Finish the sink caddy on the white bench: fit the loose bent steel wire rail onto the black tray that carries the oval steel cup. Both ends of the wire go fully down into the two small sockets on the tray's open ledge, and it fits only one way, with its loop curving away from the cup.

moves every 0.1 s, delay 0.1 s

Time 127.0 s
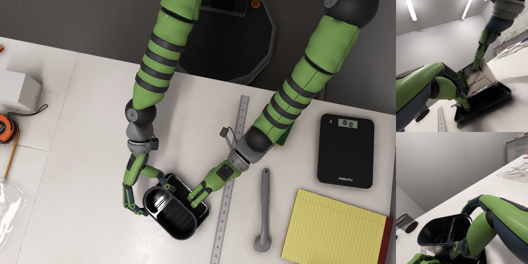C579 R474731245552560439423503436080t514496644i523591644m506592644e495651373 L501743247456576453552564556014t515473646i523444644m506444643e577653346

Rt502520501m500488499 Lt500495499i500505500m500504500
Lm500504500
Lt499500500i500505500m500504500
Lt500502500i500505500m500504500
Li500505500m500504500
Li500505500m500505500
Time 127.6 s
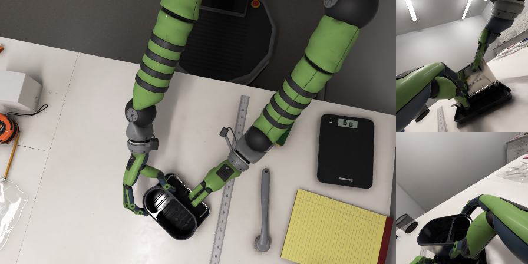C579 R474731245552560439423502436080t514496644i523591644m506592644e495651373 L501743247456576453552564556004t515471646i524451644m506451643e577653346

Lt500499500i499501500m500502500
Lt500492500i498503498
Lt501485499i498507496m499502498
Lt501481498i498510495m499504497
L500498501t501483499
L500497502t501483498i497511495m500506497
L500496502
L500495502
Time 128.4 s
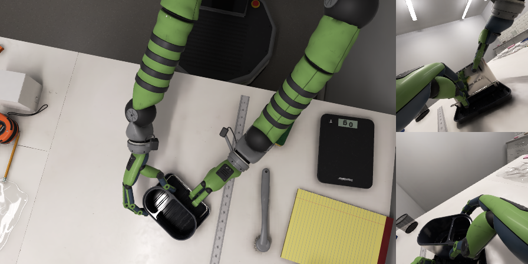C579 R474731245552560439423503436080t515496644i523591644m506592644e495650373 L501743247456577453552564556000t514467646i523452644m506452643e577652346

hold
hold
hold
hold
Rt501512503i499485499m500494499 L499500501
Rt500501501i500500501m500499500 L499501501t501488499i498509496m500505497
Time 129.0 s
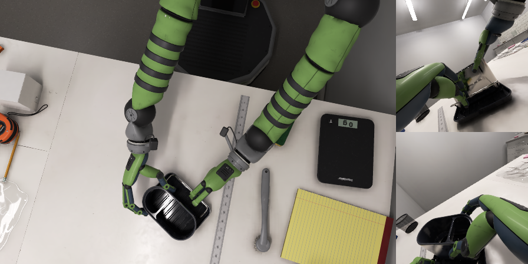C579 R474731245552560439423503436081t515495644i523591644m506591644e494650373 L501742247456577453552564556000t514467646i523452644m506452644e578652346

Rt500504499i500501500m500501500 L498501501t501496500i499503499m500502499
Rt502515502i500501500m500501500 Lt500501500i500499500m500499500
Rt501509502i499500499m500500499 Lt500501500i500499500m500499500
Rt501506502i499499500m500500499 Lt500502500i500499499m500498499
Rt500489499i499510499m499510499 Lt500503500i500499499m500498499
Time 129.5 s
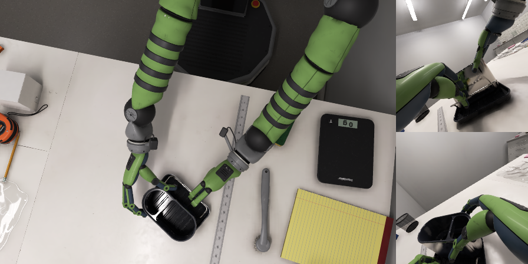C579 R474731246553560440423503436092t515492643i523598644m507598644e494650373 L501743247456576453552565556004t514468646i523450645m507450644e577653346

Rt501486498i499515499m499515499 Lt500507500i500494499m500494499
Rt501481496 Lt500509500i500491499m500493500
Rt500488497i500504500m500504500 Lt501506500i500493500
Rt500494498i501499500m500499500
L501498502t500503500i500498500m500497500
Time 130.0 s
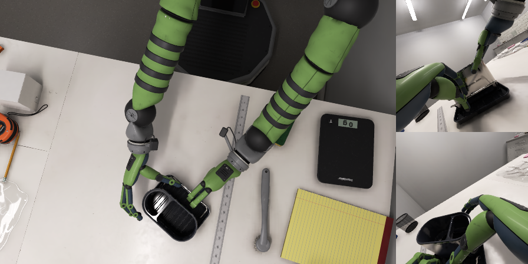C579 R474731245552560440423503436118t515473641i523612644m506612643e495650373 L501743247456576453552564556019t515475646i523441643m507442643e577653346

L503494504t500509500i500493500m500492500
R499498502 L507488508t500514500i500488501m500487501
R496495506 L513481515t500513499i500488500m500488500
R492490511 L518475520i500493500
R486482517 L521471525
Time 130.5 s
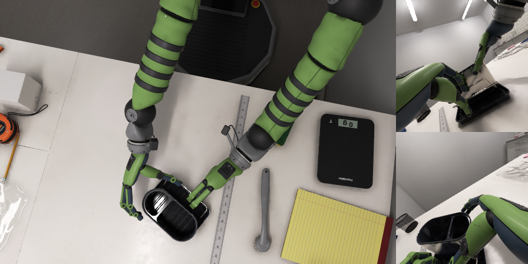C579 R474731246552560440423503436118t515473641i523611643m506611643e495649373 L503739250456576453552564556046t515489646i523428644m507428643e580647348

R481475523e498476510 L523471527
R478470526e496471512 L524472529t500502500
R478468527 L525474529
R478467527 L524476527
R478467526 L522479525
